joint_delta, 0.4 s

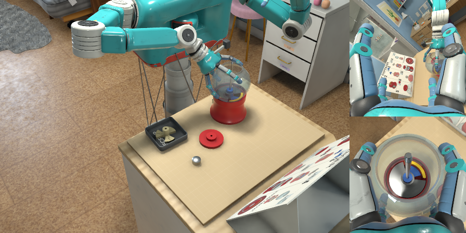R joints 97 65 -85 128 -115 44 6, 455 -80 158, 47 52 -71, 20 -85 -49, 123, tips 0 -69 123, 68 0 123, 0 67 123, -68 0 123. L joints 57 31 12 133 -95 80 -76, 374 118 410, 35 -93 -7, -94 -35 0, 126, tips 0 73 123, 73 0 123, 0 -73 123, -73 0 123. Torso joints 377. Camera 1170 -707 863, -64 37 -68, 53 85 -4

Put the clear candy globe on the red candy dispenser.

R496501499501495498501503t500494498i507500497m500506498r493500497
